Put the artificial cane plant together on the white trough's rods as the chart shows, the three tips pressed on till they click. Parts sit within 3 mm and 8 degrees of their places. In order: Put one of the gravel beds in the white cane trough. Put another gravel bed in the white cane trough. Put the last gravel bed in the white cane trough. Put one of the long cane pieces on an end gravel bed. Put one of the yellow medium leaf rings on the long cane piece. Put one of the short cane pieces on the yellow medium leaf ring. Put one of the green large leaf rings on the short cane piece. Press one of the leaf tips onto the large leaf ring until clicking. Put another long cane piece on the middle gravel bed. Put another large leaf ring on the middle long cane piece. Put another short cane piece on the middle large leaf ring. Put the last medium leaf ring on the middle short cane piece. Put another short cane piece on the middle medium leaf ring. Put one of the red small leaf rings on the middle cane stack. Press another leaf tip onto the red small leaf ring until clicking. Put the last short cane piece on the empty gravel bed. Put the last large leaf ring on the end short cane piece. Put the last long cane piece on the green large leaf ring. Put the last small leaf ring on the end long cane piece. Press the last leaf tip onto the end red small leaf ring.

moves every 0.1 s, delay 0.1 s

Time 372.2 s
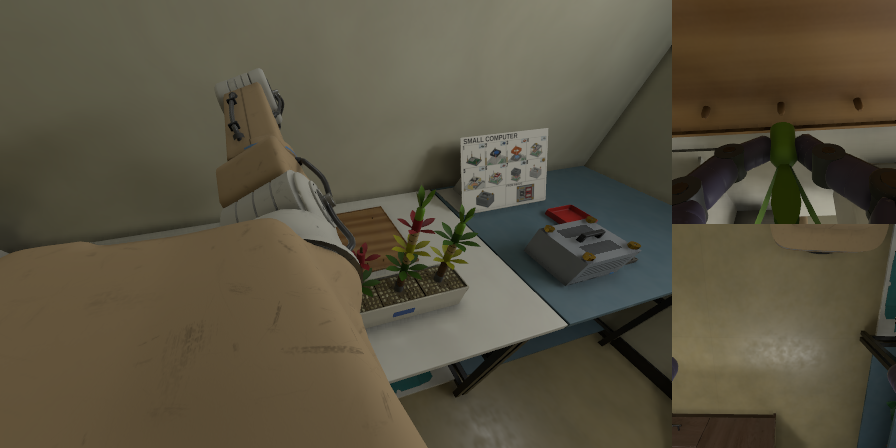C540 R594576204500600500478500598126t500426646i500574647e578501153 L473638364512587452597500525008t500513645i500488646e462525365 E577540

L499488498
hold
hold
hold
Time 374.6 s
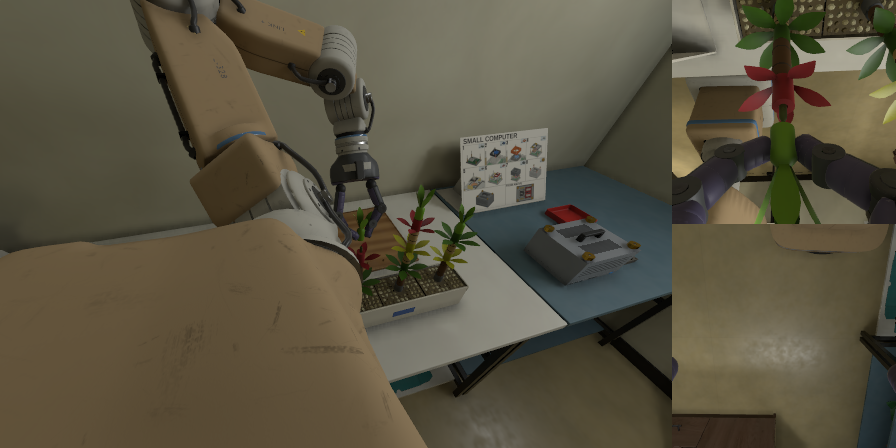C540 R594576204500600500478500598126t500426646i500574647e578501154 L513580336512587452597500525008t500513645i500488646e452499348 E577540

hold
hold
L499499498
L499501498
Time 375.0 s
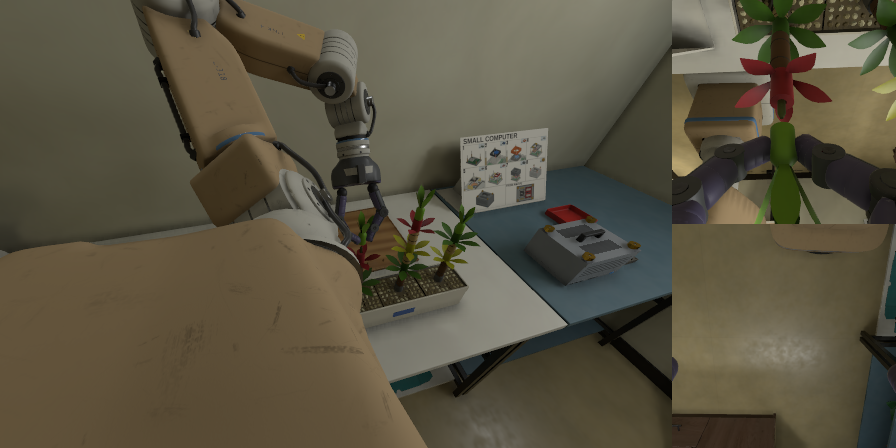C540 R594576204500600500478500598126t500426646i500574647e577501154 L513580336512587451597500525008t500513645i500488646e452499348 E577540

L499503498
L499504498
L499505498
L499507499
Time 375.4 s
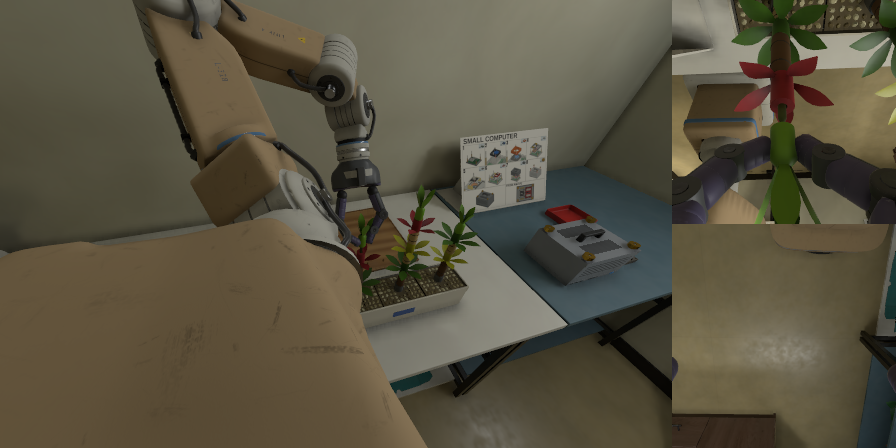C540 R594576204500600500478500598126t500426646i500574647e577501154 L513582336512586451597500525008t500513645i500488646e452500349 E577540

L499508499
L499508499
L499508499
L499508499
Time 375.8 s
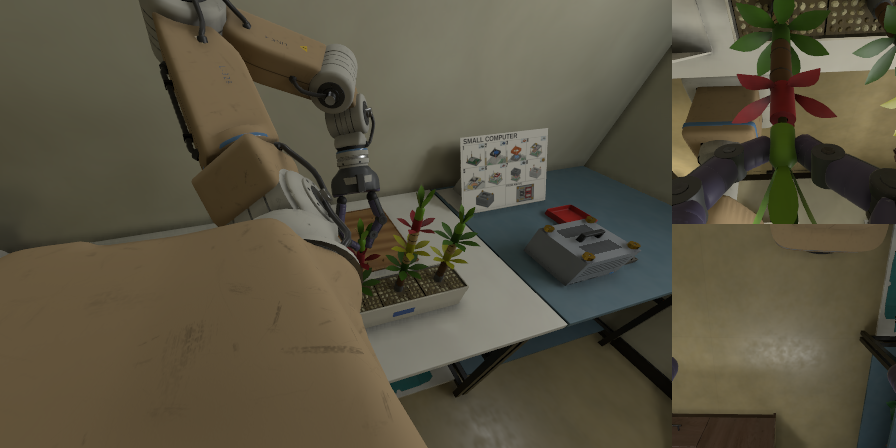C540 R594576204500600500478500598126t500426646i500574647e577501154 L513585336512586451597500524008t500512644i500488646e453501351 E577540

L499507499
L499506500
hold
hold
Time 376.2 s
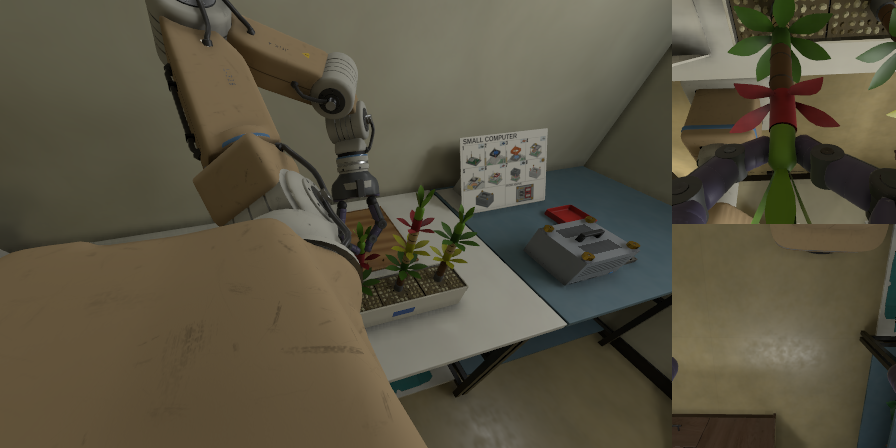C540 R594576204500600500478500598126t500426646i500574647e577501154 L513587336512586451597500524007t500511644i500488646e453502352 E577540

L499500500
L499499500
L499497501
hold
L499497500
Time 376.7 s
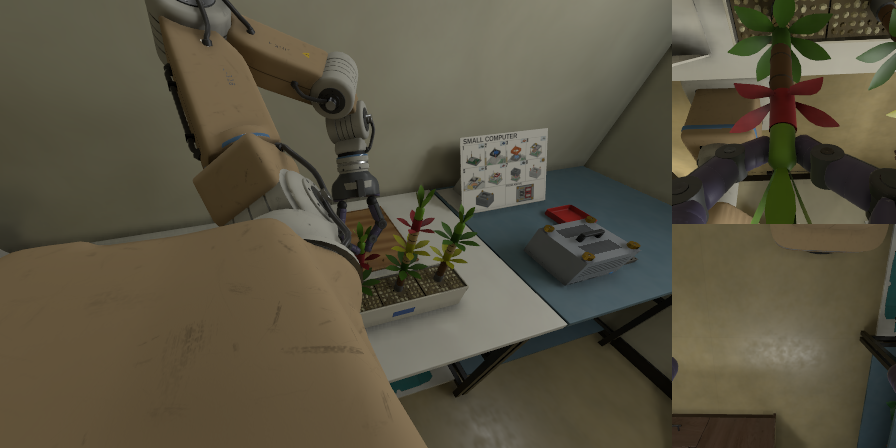C540 R594576204500600500478500598126t500426646i500574647e577501154 L513586336512586451597500524007t500511644i500488646e453502351 E577540

hold
hold
hold
Lt500490496i500517492
Lt500499500i500501500
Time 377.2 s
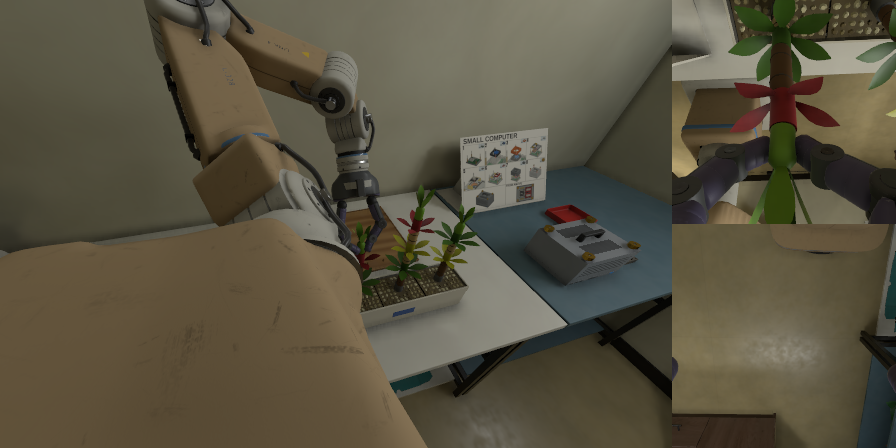C540 R594576204500600500478500598126t500426646i500574647e577501154 L513586336512586451597500525007t500512644i500488646e453502351 E577540

Lt500502500i500498500
Lt500504500i500497500
Lt500503499
hold
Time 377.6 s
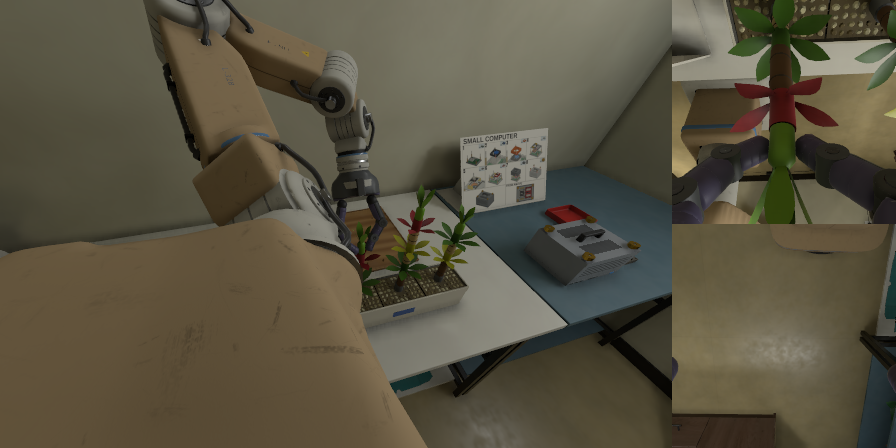C540 R594576204500600500478500598126t500426646i500574647e577501154 L513586336512587451597500525015t500516645i500484646e453502351 E577540

Lt500499500
Lt500499500
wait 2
L498493505t500506501i500494500
L496487512t500507501i500493500
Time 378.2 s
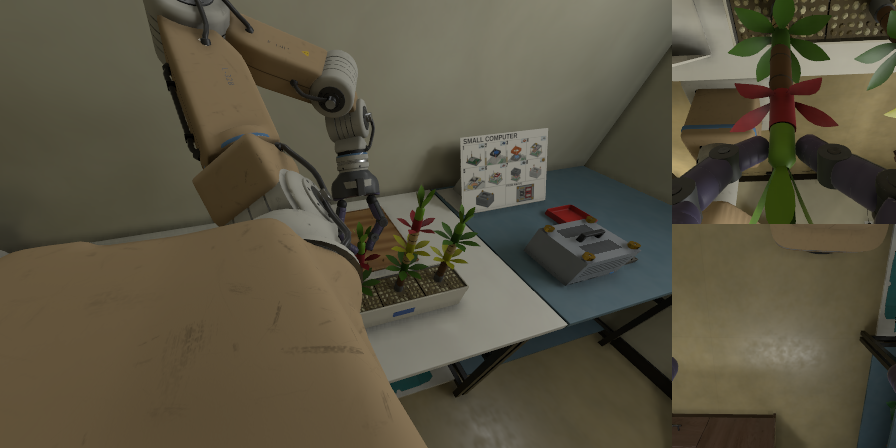C540 R594576204500600500478500598126t500426646i500574647e577501154 L513585337512587451597500525017t500516645i500483646e453501351 E577540

L493482521t500507501
L491482527t500504501
L489488534
L489496539
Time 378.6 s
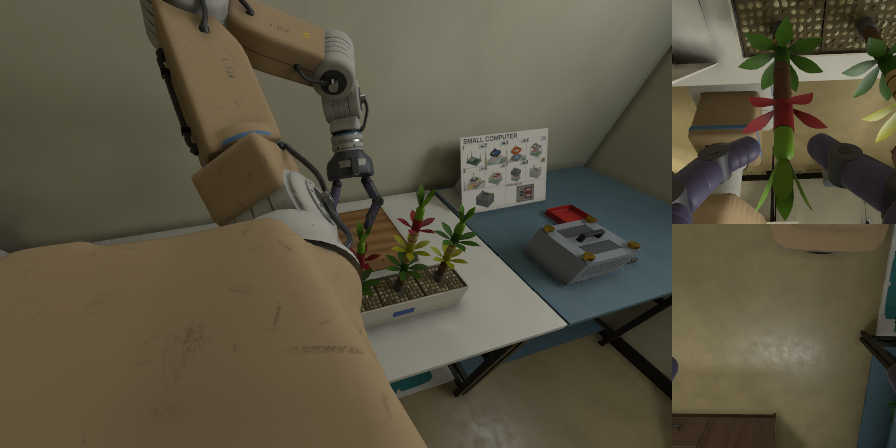C540 R594576204500600500478500598126t500426646i500574647e578501154 L509579351513586451597500525030t500523646i500477646e456496349 E577540

L489500540
L490500535
L491500527
L493500519
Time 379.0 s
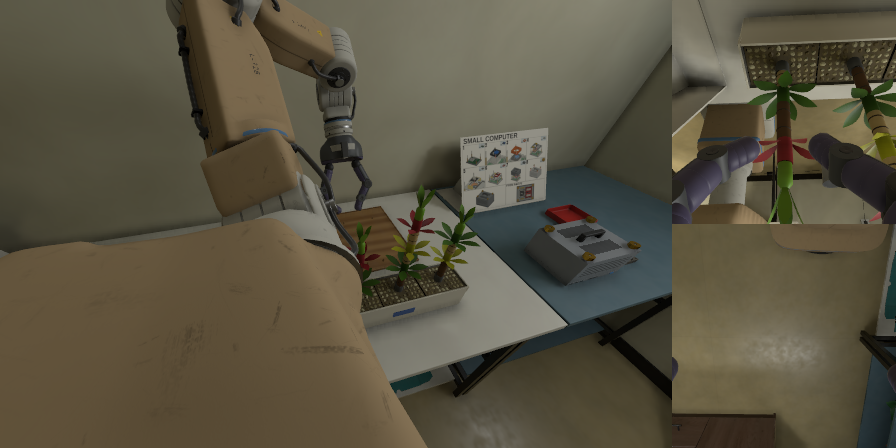C540 R594576204500600500478500598126t500426646i500574647e577501153 L506580364512586451597500525030t500524646i500477646e465494351 E577540

L496499509
hold
hold
hold
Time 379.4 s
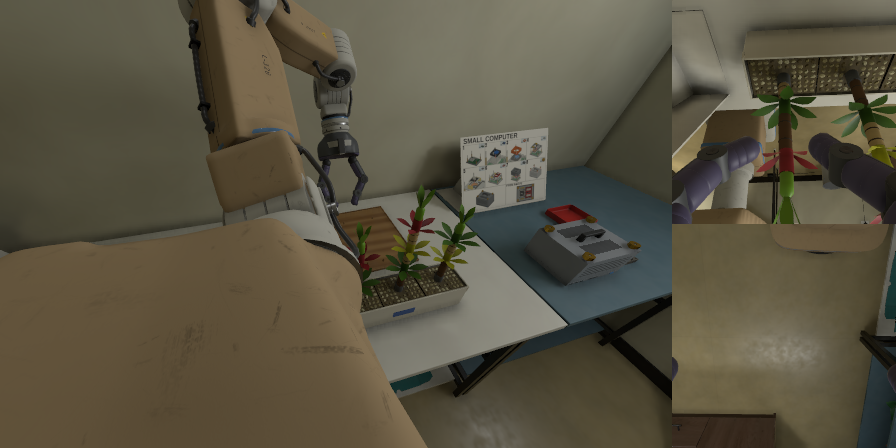C540 R594576204500600500478500598126t500426646i500574647e577501153 L505580366512586451597500525030t500524646i500477646e467494352 E577540

L499499499
hold
hold
hold
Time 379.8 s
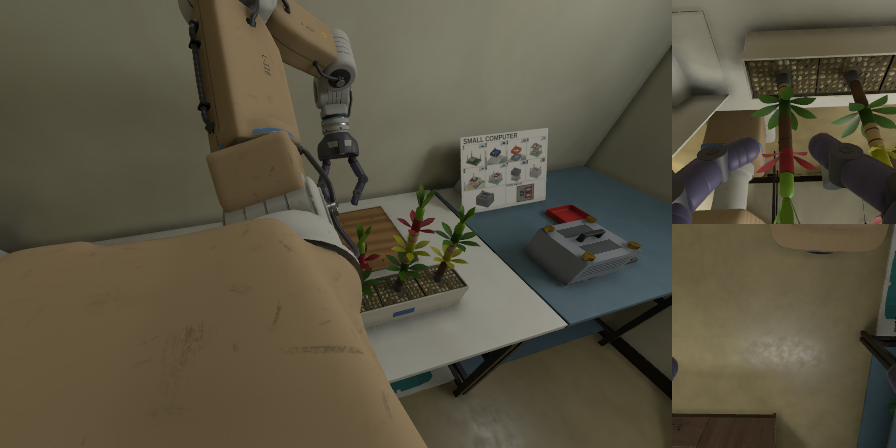C540 R594576204500600500478500598126t500426646i500574647e577501154 L505580366512587451597500525030t500524646i500477646e467494352 E577540

hold
hold
hold
hold
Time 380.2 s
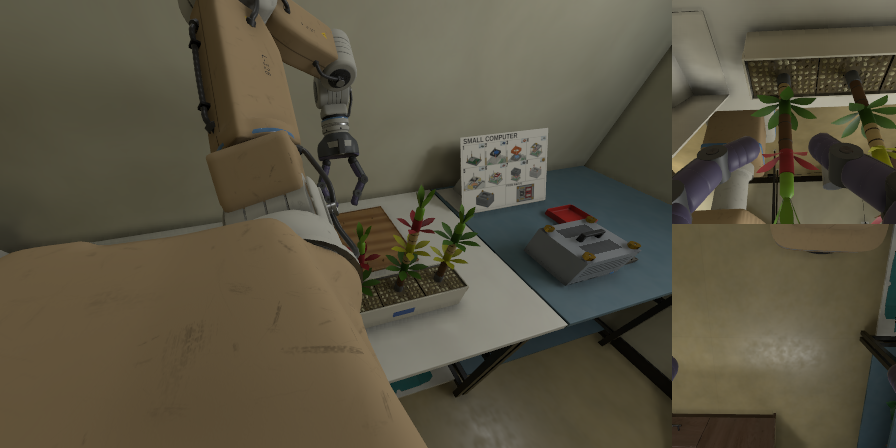C540 R594576204500600500478500598126t500426646i500574647e577501154 L505580366512587451597500525030t500524646i500477646e467494352 E577540

done
